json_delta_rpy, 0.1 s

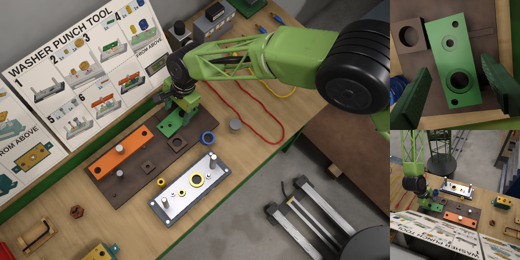R 1057 -107 56, 8 24 -97, 93 -37 -1, 69. Camera 817 308 1118, 15 -34 -93, -92 -39 0

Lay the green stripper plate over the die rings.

{"arm": {"position": {"x": -0.1, "y": -0.6, "z": -0.5}}}
